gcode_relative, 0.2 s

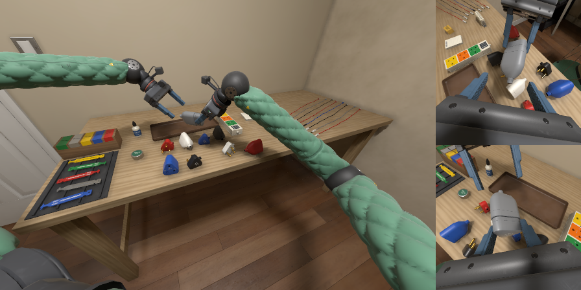R 676 232 164, 25 67 -70, 97 -13 22, 50. L 686 347 184, 12 -71 -69, -97 8 -25, 84. Camera 146 27 431, 78 20 -59, 25 -97 0

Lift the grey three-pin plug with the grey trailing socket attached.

T1 G91 G1 X3.4 Y4.7 Z2.3 A-0.6 B-1.5 C1.1 S41.0
T2 G91 G1 X0.4 Y-3.6 Z-3.4 A0.2 B-0.4 C-1.1 S84.0
